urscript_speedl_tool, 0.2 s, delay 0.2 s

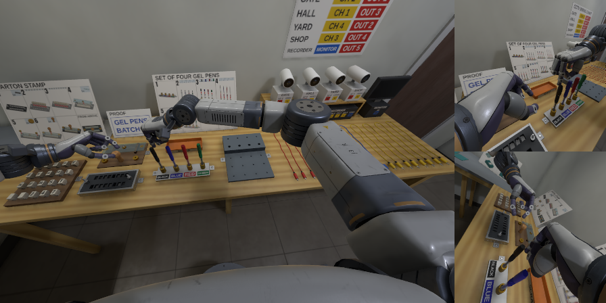R -275 411 397, -29 96 -2, -93 -28 23, 0, tips 21 44 80, 18 47 124, 6 44 74, -10 40 66, -23 39 59. L -408 406 360, 72 68 12, -13 30 -94, 10, tips 15 -29 124, 15 -64 125, 7 -44 74, -10 -40 66, -21 -39 60. Base. Head -7 49. Camera 579, 0 75 66, 100 0 0

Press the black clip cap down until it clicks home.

speedl(in_tool([-0.004, 0.013, -0.056, 0.00, 0.00, 0.00]), a=5) # right
rq_move(255) # right
set_thumb([0.000, 0.000, 0.000]) # right
set_index([0.000, 0.000, 0.000]) # right
set_middle([0.000, 0.000, 0.000]) # right
set_ring([0.000, 0.000, 0.000]) # right
set_little([0.000, 0.000, 0.000]) # right
speedl(in_tool([0.000, 0.000, 0.000, 0.00, 0.00, 0.00]), a=5) # left
rq_move(228) # left
set_thumb([0.000, 0.000, 0.000]) # left
set_index([0.000, 0.000, 0.000]) # left
set_middle([0.000, 0.000, 0.000]) # left
set_ring([0.000, 0.000, 0.000]) # left
set_little([0.000, 0.000, 0.000]) # left
set_base([0.000, 0.000, 0.00])
set_head([0.00, 0.00])
